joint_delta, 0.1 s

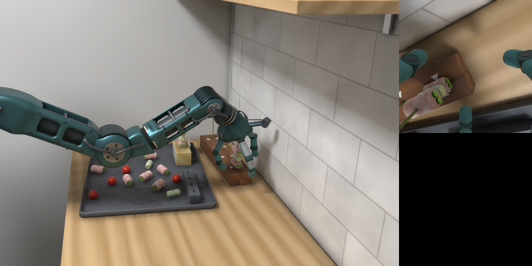R joints -3 55 64 21 -68 148, 745 75 81, 28 3 -96, -80 -55 -25, 102, tips 0 -60 153, 51 29 152, -51 29 153. Torso joints 585. Base. Camera 355 -980 587, 22 91 -35, 97 -24 1

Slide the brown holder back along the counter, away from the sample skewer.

R506490496513517510501t500500500i500500500m500500500 B500500500
